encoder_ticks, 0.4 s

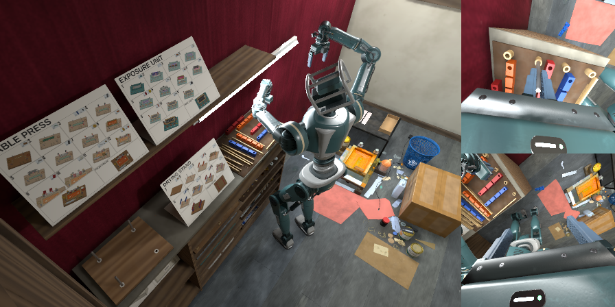R joints 163 35 -130 84 -38 108 -143, 372 -238 498, 0 0 -100, 0 -100 0, 110. L joints 84 -3 -87 47 -96 88 -21, 570 -22 103, 1 -1 -100, -94 -34 0, 9. Torso joints 426. Base. Camera -686 1058 1430, 57 -36 -74, -54 -84 -1
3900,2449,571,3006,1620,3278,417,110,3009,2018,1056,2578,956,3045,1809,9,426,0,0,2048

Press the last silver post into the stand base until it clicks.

3900,2448,572,3006,1620,3278,417,110,3052,2106,1077,2726,979,3096,1868,0,426,0,0,2048
